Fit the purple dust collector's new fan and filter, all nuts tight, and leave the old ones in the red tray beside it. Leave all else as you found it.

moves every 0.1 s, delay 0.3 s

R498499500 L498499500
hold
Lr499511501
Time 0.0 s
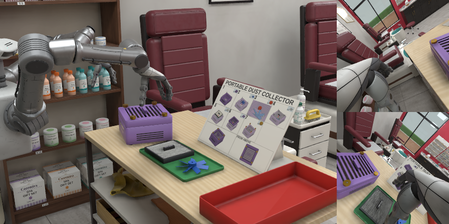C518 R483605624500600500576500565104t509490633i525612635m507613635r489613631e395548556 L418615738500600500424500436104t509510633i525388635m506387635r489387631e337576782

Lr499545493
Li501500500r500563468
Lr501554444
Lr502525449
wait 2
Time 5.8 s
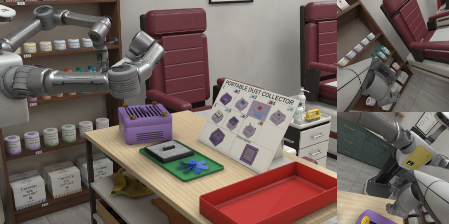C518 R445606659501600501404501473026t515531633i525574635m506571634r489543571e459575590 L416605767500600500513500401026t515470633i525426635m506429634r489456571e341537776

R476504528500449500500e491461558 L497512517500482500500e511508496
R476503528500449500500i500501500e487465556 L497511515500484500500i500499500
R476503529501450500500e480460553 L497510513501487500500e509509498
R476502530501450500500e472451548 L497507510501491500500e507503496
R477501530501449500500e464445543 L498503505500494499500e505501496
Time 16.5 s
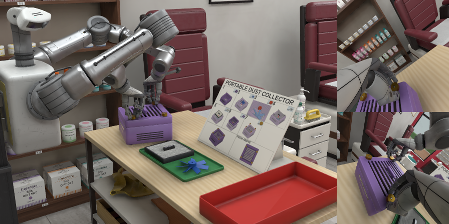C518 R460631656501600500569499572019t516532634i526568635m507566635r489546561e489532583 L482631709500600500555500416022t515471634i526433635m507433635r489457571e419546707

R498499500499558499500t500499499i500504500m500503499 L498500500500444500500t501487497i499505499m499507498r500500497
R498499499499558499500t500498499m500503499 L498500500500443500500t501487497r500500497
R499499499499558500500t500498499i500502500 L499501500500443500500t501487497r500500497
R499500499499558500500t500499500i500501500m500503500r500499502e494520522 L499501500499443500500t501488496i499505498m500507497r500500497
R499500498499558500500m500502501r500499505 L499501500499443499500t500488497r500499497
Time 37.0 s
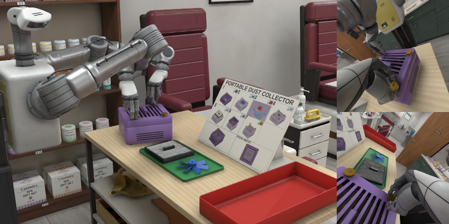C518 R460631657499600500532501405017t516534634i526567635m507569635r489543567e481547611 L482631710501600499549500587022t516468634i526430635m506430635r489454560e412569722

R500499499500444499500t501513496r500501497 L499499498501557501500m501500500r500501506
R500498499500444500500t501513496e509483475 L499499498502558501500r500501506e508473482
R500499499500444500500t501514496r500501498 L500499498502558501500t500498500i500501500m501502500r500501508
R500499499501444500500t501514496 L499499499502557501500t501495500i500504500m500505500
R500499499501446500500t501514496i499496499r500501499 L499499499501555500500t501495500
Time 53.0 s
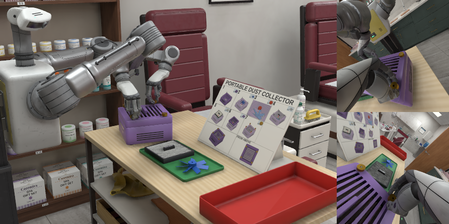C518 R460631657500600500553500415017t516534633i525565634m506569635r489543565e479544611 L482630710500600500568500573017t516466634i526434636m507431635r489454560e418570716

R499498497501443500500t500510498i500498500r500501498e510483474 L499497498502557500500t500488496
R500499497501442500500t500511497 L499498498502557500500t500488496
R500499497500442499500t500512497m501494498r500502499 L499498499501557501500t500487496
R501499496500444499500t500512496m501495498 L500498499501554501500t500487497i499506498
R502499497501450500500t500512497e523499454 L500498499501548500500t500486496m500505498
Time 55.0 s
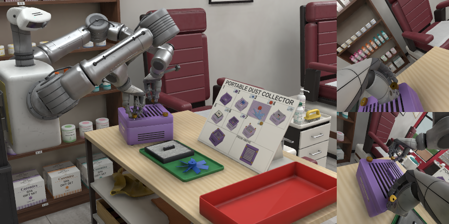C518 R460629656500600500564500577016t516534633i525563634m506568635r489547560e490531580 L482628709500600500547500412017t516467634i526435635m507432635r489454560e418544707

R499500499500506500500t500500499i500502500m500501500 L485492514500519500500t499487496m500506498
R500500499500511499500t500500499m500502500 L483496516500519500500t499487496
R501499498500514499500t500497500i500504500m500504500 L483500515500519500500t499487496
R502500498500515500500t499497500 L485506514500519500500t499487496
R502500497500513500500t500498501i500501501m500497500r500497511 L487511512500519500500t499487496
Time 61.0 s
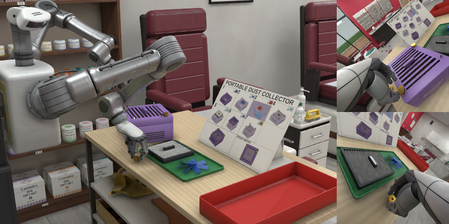C518 R466659611500600500585500448017t516532633i525564634m507567635r489546560e496555590 L448621699500600500402500482030t515473634i526427635m507426635r489457571e356529732

Rt500499500i500502500m500501500
Rm500501500
Rt499496500i500504500m500504500
hold
Rt500498500i500504500m500503500r500499502
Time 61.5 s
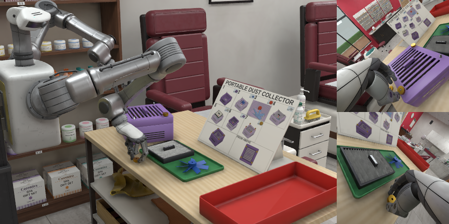C518 R466660611500600500585500447021t515530634i526566635m507569635r489546560e497556590 L448621699500600500402500482030t515473634i526427635m507426635r489457571e356529732

R500499498i500504500m500502500r500499505 L500499497
Ri500504500r500499506
Rr500499506
Rm500501500r500499505
Rr500499504
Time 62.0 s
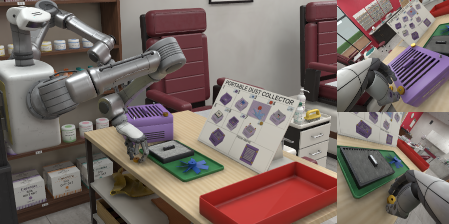C518 R466660611500600500585500447029t515527634i526571635m507573635r489545564e497556590 L448621699500600500402500482030t515473634i526427635m507426635r489457571e356529732

R500499499r500499503
R500495499i500501500 L500503498
R500489499 L500508498
R501482501501498500500 L500515498
R502477504500496500500e496477492 L500520498
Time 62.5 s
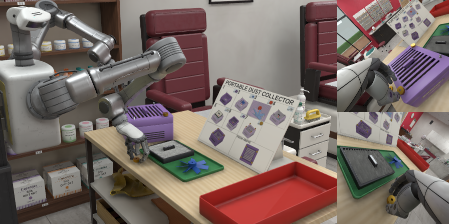C518 R466660611500600500585500448030t515527634i526573635m507574635r489543571e497556590 L448621699500600500402500482030t515473634i526427635m507426635r489457571e356529732

R506472513500494500500t500502500i500501501m500499500 L500518498
R511470524500492500500t500507499i500499500m500497499r500500499 L500511499t500499500m500501500
R516470533500490500500t500500501i500499500m500499500r500500501 L500505499t501495500i500504500m500504500
R520471539500489500500t500498500i500499500m500501500
R521473542501489500500r500500501 Lt501495500i500504500m500504500
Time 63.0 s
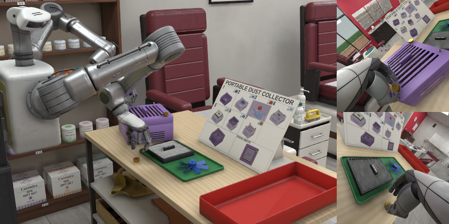C518 R469648615500600500589500454030t515528634i526575635m507574635r489543571e495546586 L448630699500600500402500482030t515473634i526427635m507426635r489457571e361532733

R522475543501489499500 Lt500501500i500504500m500504500
R522477544501488499500 L500500499i500504500m500504500
R522478544501488500500e494493504 Lt500497499i500499500m499500500
R522479544501489500500 Lt501492498i500501499m500501499r500500499
R522479544501489499500 Lt501491498r500500497
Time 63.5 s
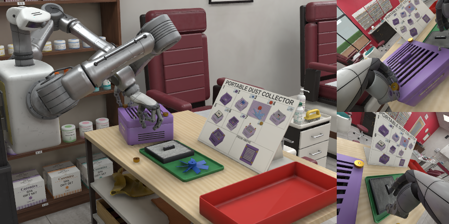C518 R480634637500600499596500472030t515527634i526574635m507574635r489543572e492536583 L448631699500600500402500482022t515470634i526432635m507432635r489457571e362533733

R520482540501489499500 Lt501491498i499502499m500502499
R518485534501491500500 Lt501490498i499502499r500500497
R513490524502494500500 Lt501489498i499503500m500503499r500500497
R508494514502496499500 Lt501488497i500504499r500500497
R504497506 Lt501487496i500505499m500504498r500500497
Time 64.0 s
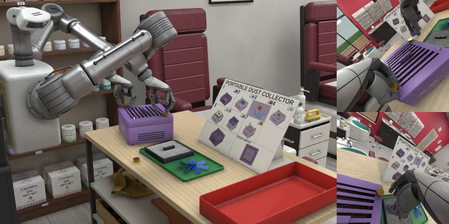C518 R491623660500600499600500492030t515527634i526574635m507574635r489543572e489534587 L448631699500600500402500482019t515468634i525433635m507433634r489457568e362533733

Lt501486496r500499497
Lt501486496r500499497
Lt501486497r500499497
Lt501486496
R500504499 Lt501486496r500499498
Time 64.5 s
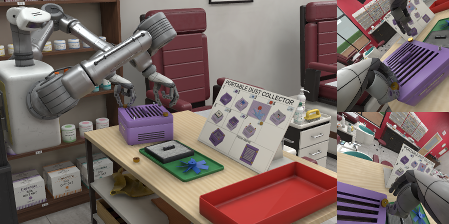C518 R495621666500600500600500497030t515527634i526574635m507574635r489543572e488535589 L448631699500600500402500482018t516468634i526433635m507434634r489456564e362533733

R500508498 Lt501486496
R500515498 Lt501486496r500498499
R500521498 Lt501486496
R500519498 Lt501486496
R500513498 Lt501486496
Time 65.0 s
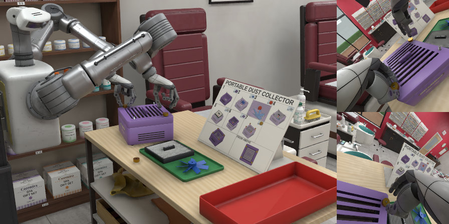C518 R495624666500600500600500497030t515527634i526574635m507574635r489543572e489536590 L448631699500600500402500482018t516468634i526433635m507434634r489455561e362533733

R499506499 Lt501486496
Lt501486496
Lt501486496
Lt501486496m499503499
L501499498500499500500t501486496
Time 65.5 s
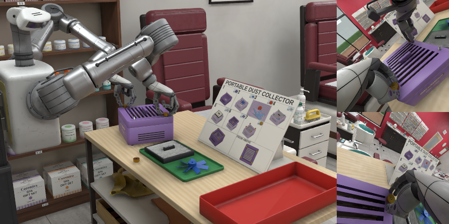C518 R495631666500600500600500497030t515527634i526574635m507574635r489543572e490540592 L448631699500600500402500482018t516468634i526433635m507434634r489453560e362533733

R500499498500506500500 L500499498500493500500t501486496
R501498498500516500500 L500499498500484500500t501486496m500503499e514497496
R501498499500532501500 L501499498500468500500t501487496
R500499499500547501500 L501499498500453500500t501487496e546493486
R500499499500555500500 L501499498501445500500t501487496
R500499498499557500500 L501499498501443501500t500487496e560497476
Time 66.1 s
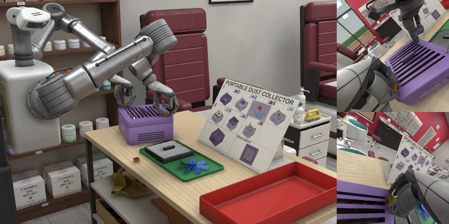C518 R495631666500600500598500480030t515527634i526574635m507574635r489543572e489541594 L448631699500600499406500465018t516467634i526433635m506434634r489453560e364533733

R500500498499557500500e488523527 L501499498501442501500t500487496
R499500498499556500500e486515523 L501499499501443501500t500487496
R499498500500556500500 L501499499501443501500t500487496
R500498500501556500500e503526507 L501499499501443501500t500487496
R501501498500557500500 L501499499501443501500t500487496e528516490
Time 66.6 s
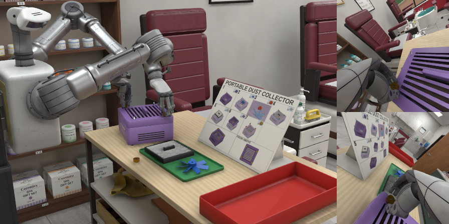C518 R495631665500600500535500406030t515527634i526574635m507574635r489543572e484551609 L448631699501600499479499402018t516467634i526433635m506433634r489453560e389530723

R500500498500557500500 L501499499501443501500t500487496
R500500498501557501500 L500499499500443501500t500487496i498506498
R500500498501557501500 L500499499500443500500t500487497
R500501497501557501500 L500499499500443500500t500488497e500519510
R499501497501557501500t500501500i500499500m500499500 L499499499500443500500t500489497
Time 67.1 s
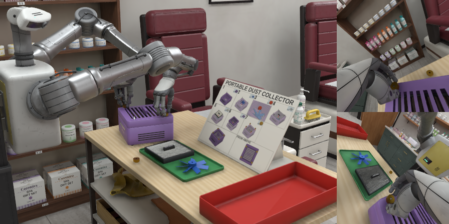C518 R495630666501600500437500422030t515527634i526574635m507574635r489543572e486562610 L448631698500600500574500433018t516467634i526432635m506433634r489453560e404537717

R499499498501557501500t501504500i500495500m500496500 L499499499499443499500t500489497
R499499498501556501500t501507500 L499499499499444499500t499489497i499508498e481513519
R499499498502550501500t501503500i500495500m500496500 L499499499499450500500t499489497
R500498497502540501500t500503500i500495500m500496500 L499499499499460500500t499491497i499506498
R500498498502518501500t500498500m500496500 L499499499499483499500t500496499i500502499m500501500
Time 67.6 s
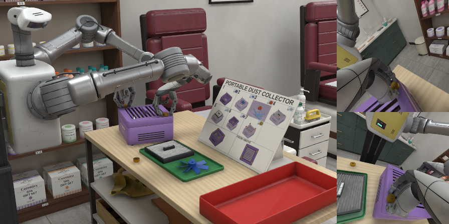C518 R495631666501600498401501515026t515529634i526571635m507572635r489543572e499563589 L448631699500600501595500531018t516466634i525432635m506433634r489453560e402546723

R500499499502494501500t500499500i500499500m500501500 L499498499499507499500t500499500i500499500m500499500
R500500499501470500500t500505499i499498499m500498499r500500499 L500498499500531500500t500499500i500498500
R500500498500453500500t501511498i499495498m500496498r500500497 L500498498500548500500t500500499m500498500e529494480
R500500499500445500500t501514496i499492497m500494497r500500497 L500498499500555500500t500501500i500499500m500498500
R499500499500443500500t500511497i499491497m500494498r500500497 L499497499501557500500t500503500i500498500m500497500
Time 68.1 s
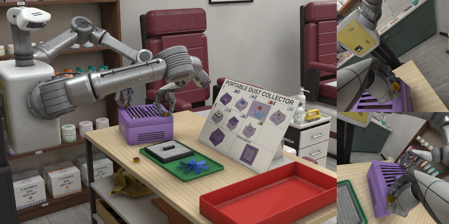C518 R495631666500600500411500546022t515530634i526568636m507569635r489543572e503560574 L448631699500600500580500560020t516468634i526431635m506432635r489453560e394548729

R498499499499443499500t500511497i498490497m500493498r500500497 L498498499501558500500i500497500m500497500e515486482
R498499498499443498500t500511497r500500497 L499498499501558500500t500503500r500501502
R499499498499443498500t500511497r500500497 L499498499502558501500m500498500r500502506
R499499498499443498500t500512497r500500497 L500498498502557500500r500503507
R499499498499443498500t501513496i499492498m500495498r500501497 L500498498501557500500t500501500r500502507e489482497
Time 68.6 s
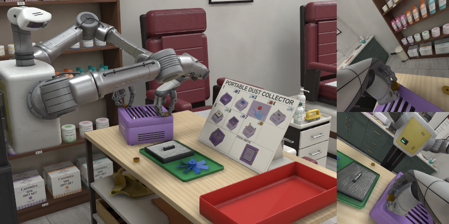C518 R495631666499600501413500450018t516534634i526568635m507567635r489543567e494566599 L448631699501600498593499465026t515470634i526428635m506428635r489453560e404543720

R500499498499443499500t501513496r500501497e482475513 L500498499501558500500r500501505
R500499499499443499500t501513496i499493498 L499498499501557500500m501499500
R500499499499443498500t501513496r500501498 L499498499501557500500r500500502
R500499498500443499500t501514496 L500499499501558499500m500499500e460494519
R500499498500444500500t500514496m500496499r500501499 L500499499501558499500t500499500m500500501r500500501
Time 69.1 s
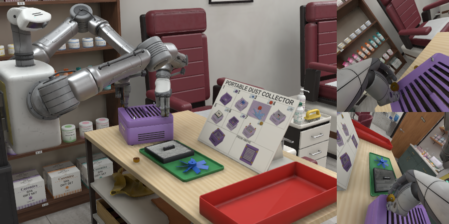C518 R495631666499600501500501400018t516533634i526566635m507566634r489544562e484558612 L448631698500600499516499401029t515472634i526427635m506427635r489456570e399533718

R500499498500444500500t500513496r500502499 L500499498501557499500t501496500i500504500m500504500
R500499498500445499500t500514496 L500500499500556499500m500507500e445508522
R500499498500451500500t500514496 L499499499500551499500t501496500i500504500m500505500
R500499498501461500500t500511497i499495499m500497499 L499498500500541499500t500497500i500504500m500504500
R500499498501483500500t500504499i500498499m500499499 L500499500500518499500t500502500i500504500m500499500
